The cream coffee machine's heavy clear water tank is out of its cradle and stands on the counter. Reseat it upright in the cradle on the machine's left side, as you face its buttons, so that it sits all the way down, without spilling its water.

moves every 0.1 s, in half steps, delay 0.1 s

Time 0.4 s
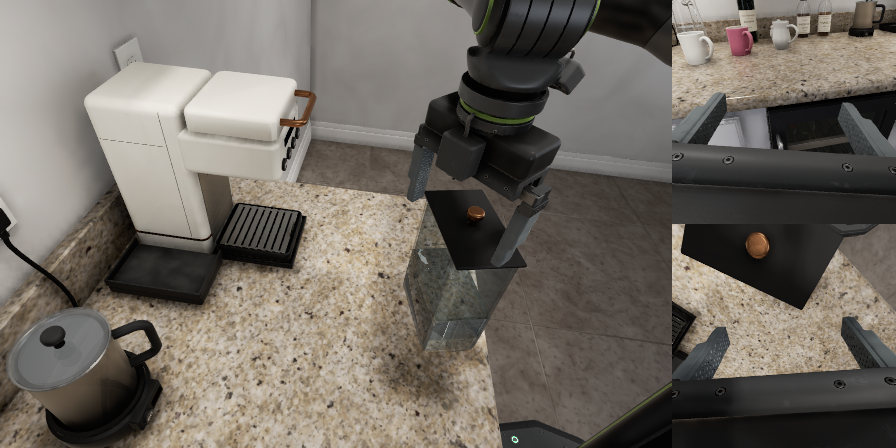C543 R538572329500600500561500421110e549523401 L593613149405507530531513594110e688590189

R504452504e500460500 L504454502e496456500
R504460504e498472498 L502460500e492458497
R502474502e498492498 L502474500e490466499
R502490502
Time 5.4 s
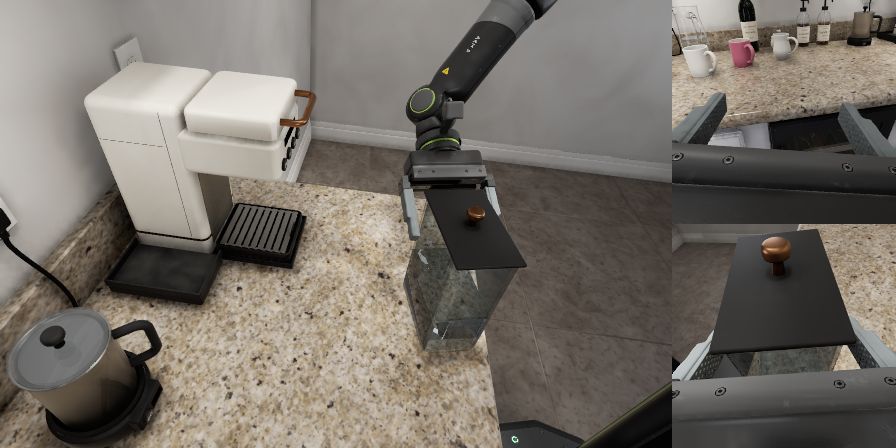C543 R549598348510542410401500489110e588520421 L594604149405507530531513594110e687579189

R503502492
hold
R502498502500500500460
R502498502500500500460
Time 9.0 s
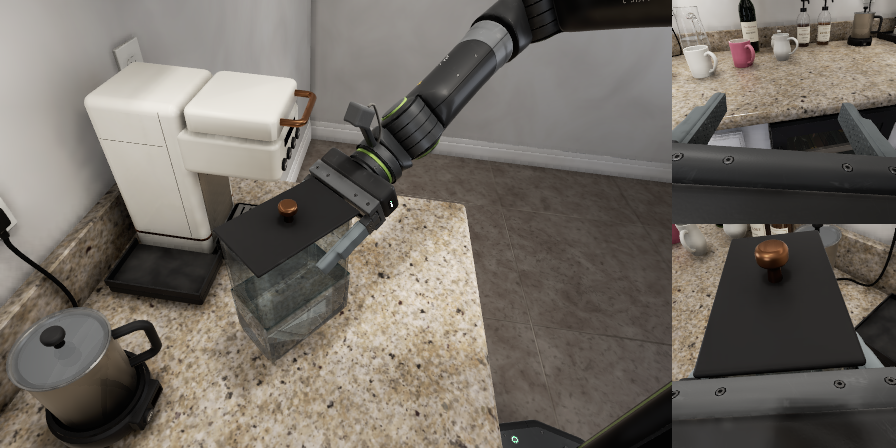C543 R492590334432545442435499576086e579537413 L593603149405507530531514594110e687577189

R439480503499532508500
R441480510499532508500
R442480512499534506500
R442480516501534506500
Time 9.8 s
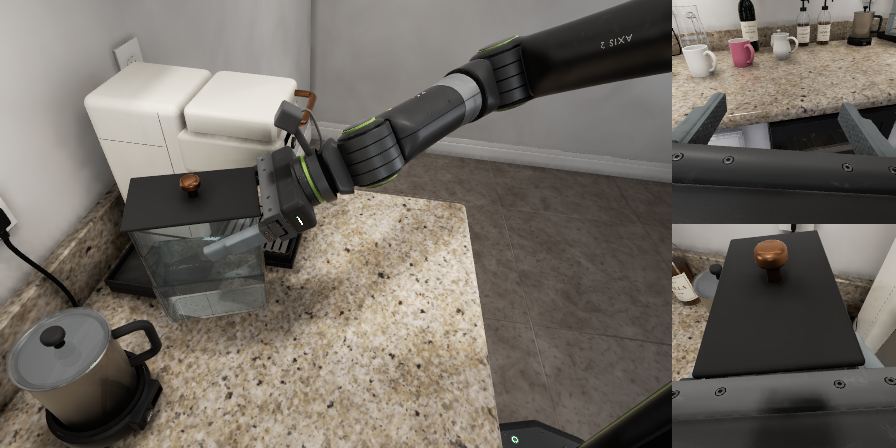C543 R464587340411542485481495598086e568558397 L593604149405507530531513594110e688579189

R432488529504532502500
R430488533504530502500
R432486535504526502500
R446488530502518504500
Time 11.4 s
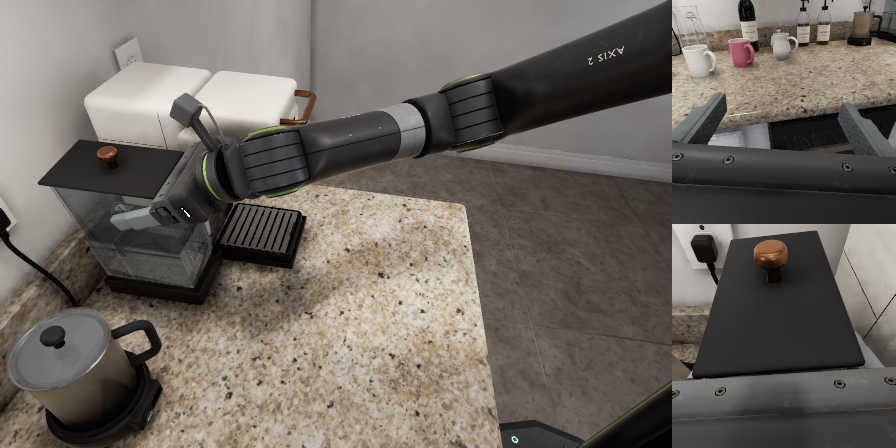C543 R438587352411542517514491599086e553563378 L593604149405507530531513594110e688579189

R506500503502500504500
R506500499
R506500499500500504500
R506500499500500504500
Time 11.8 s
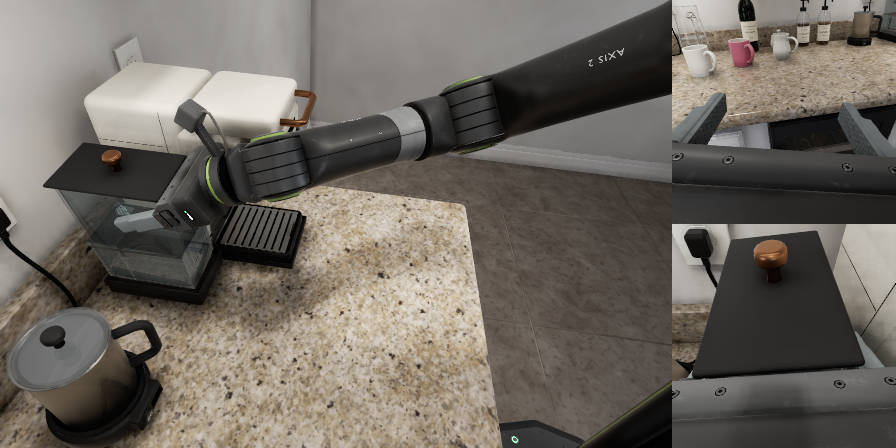C543 R438590353410541516514491599086e554564378 L593604149405507530531513594110e688579189

R508502499
R506502499
R506500499
R506502499
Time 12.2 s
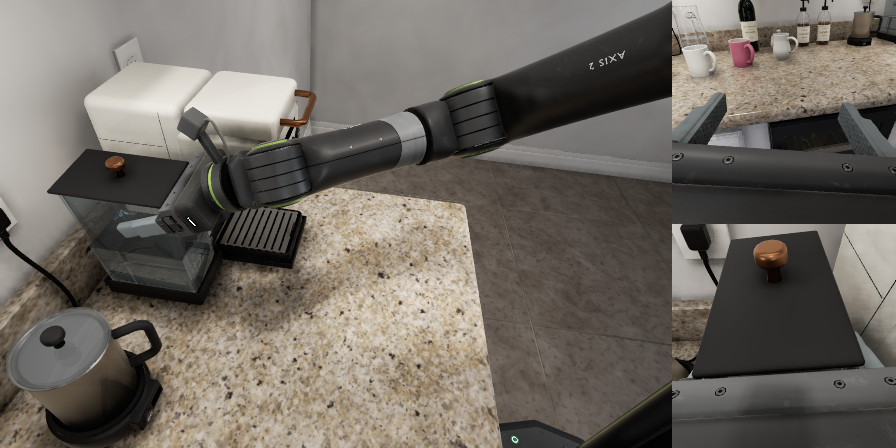C543 R438592353410541516514492599086e554565377 L593604149405507530531513594110e688578189

R506492499
hold
R502492500
R504492500
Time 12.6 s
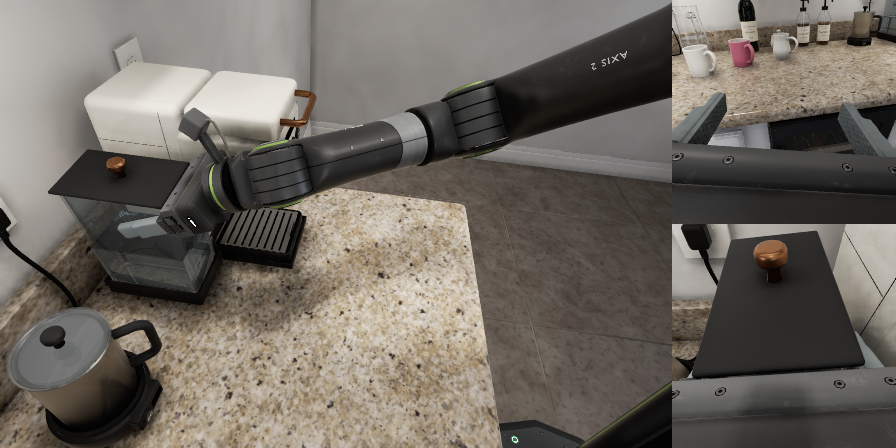C543 R439592353410541516514492599086e554565377 L593604149405507530531513594110e688579189

hold
hold
hold
R506492499
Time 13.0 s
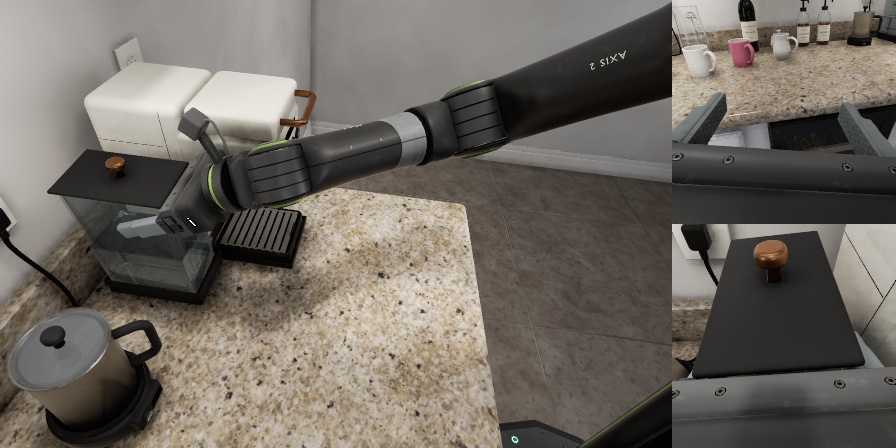C543 R438592353410541516514492599086e554565377 L593604149405507530531513594110e688579189

hold
hold
R506492499502500502510
R504496498500500500504
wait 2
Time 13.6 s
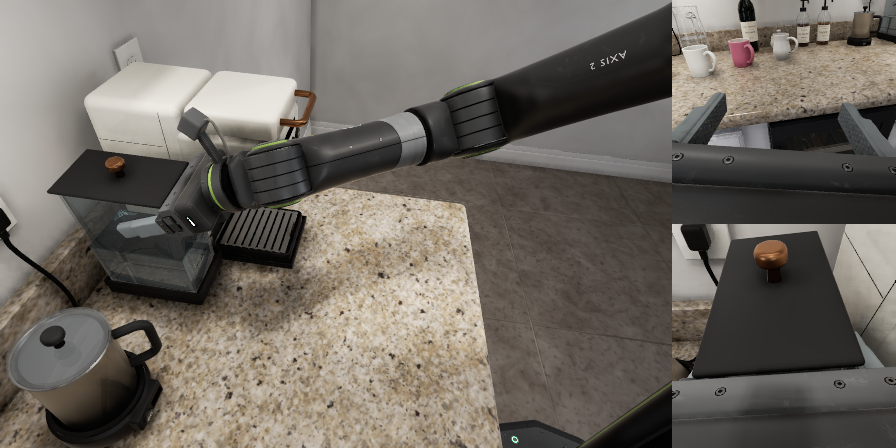C543 R438592353410541516514492599086e554565377 L593604149405507530531513594110e688578189

hold
R516502500500502498500
R532500498499504494500
R547500497497506492500
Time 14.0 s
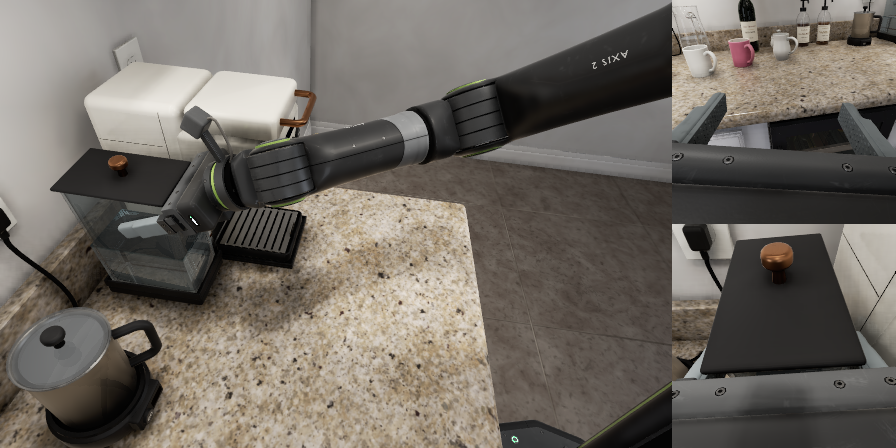C543 R440591353411542516514492599091e554565377 L593604149405507530531513594110e687578189

R553500496497508492500
R553500496495510489500
R549498495495512487500
R547496493495512487500
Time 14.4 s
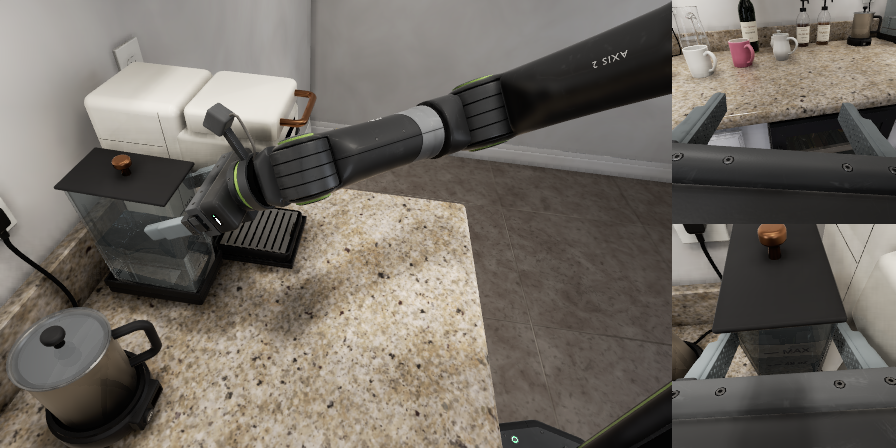C543 R450591352415548520519494598091e558565381 L594604149405507530531513594110e687578189

R549494489495510487504
R559488478496506485500
R568480463496502481515
R567476453496500481500
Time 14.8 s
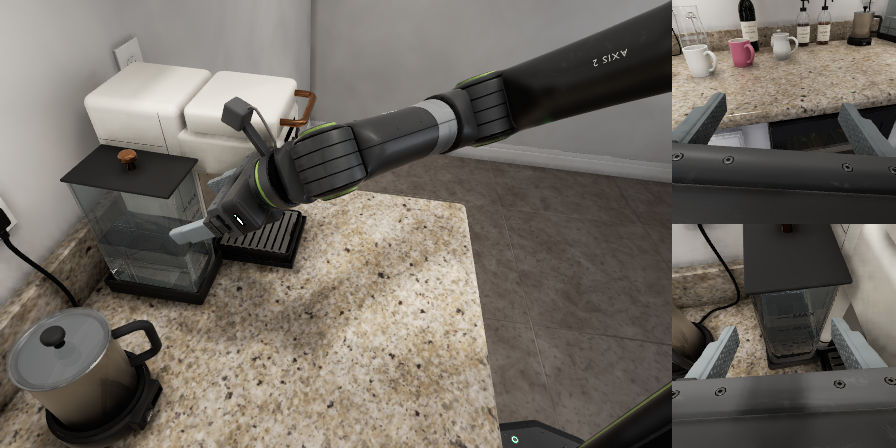C543 R460589348421557522524495597091e559564383 L593604149405507530531513594110e687578189

R560474446496500481512
R545478453496500483500
R532484465497500490500
R520492482499500494500
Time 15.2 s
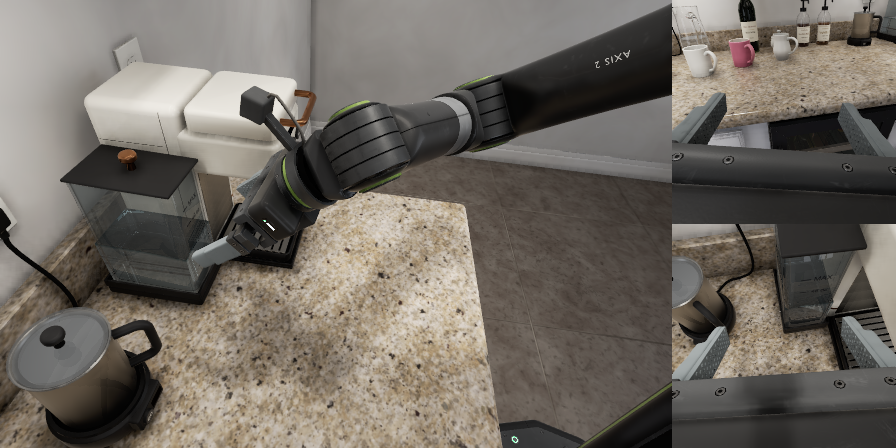C543 R471584338428566520523495597110e558565381 L594604149405507530531513594110e687579189

R509496495
R504498500
hold
hold
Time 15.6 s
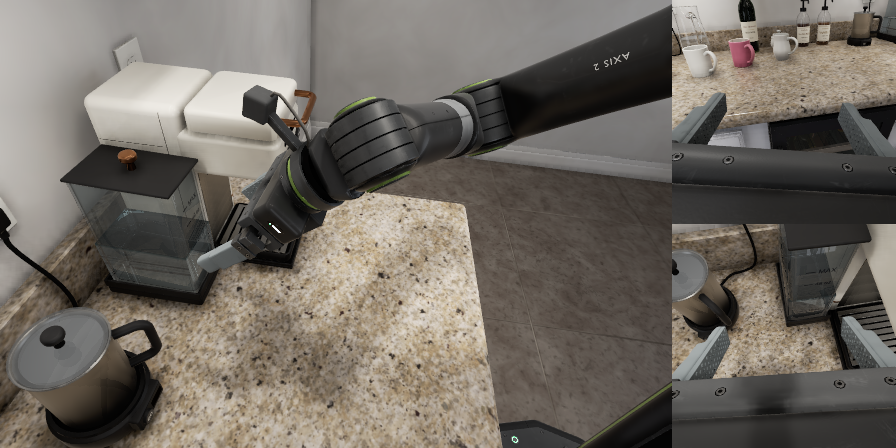C543 R473584336430568520523495597110e557566379 L594604149405507530531513594110e687579189

hold
hold
R500498500
hold
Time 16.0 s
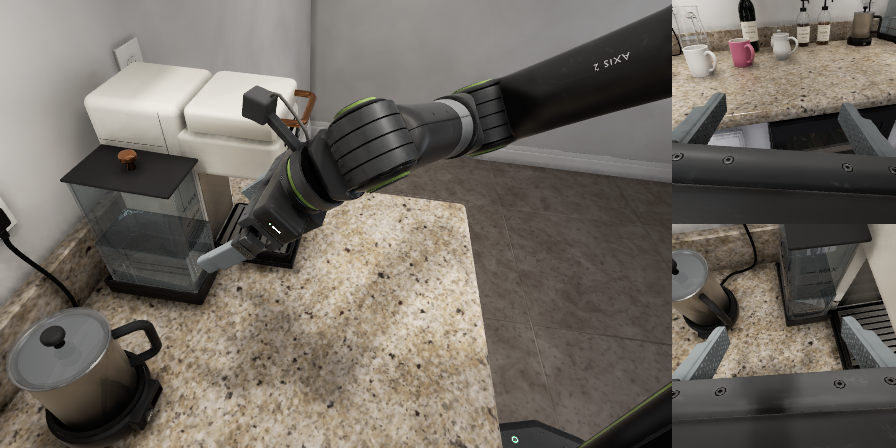C543 R473584336430568520523495597110e557566379 L594604149405507530531513594110e687579189

hold
hold
hold
hold
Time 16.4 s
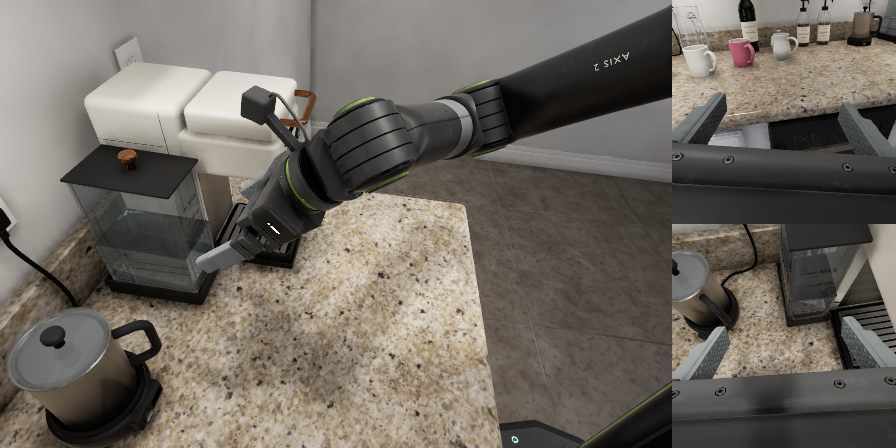C543 R473584336430568520523495597110e557566379 L594604149405507530531513594110e687579189

hold
hold
hold
hold
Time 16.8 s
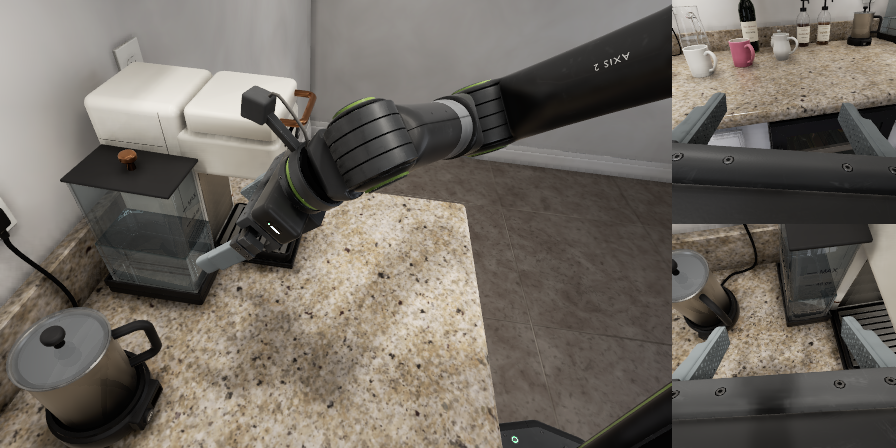C543 R473584336430568520523495597110e557566379 L594604149405507530531513594110e688579189

hold
hold
hold
hold
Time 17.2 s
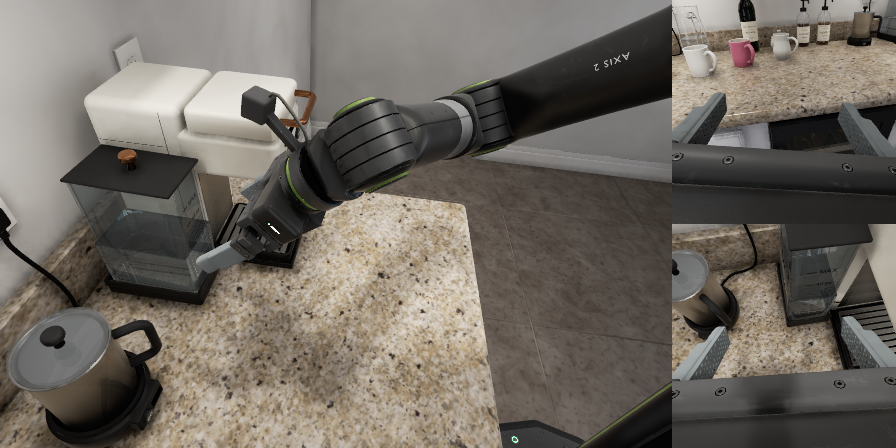C543 R473584336430568520523495597110e557566379 L594604149405507530531513594110e688578189

hold
hold
hold
hold
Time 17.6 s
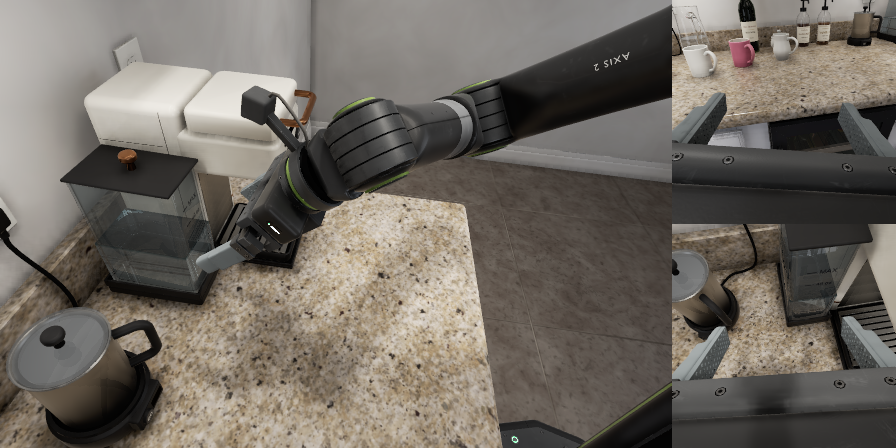C543 R473584336430568520523495597110e557566379 L594604149405507530531513594110e688578189

done
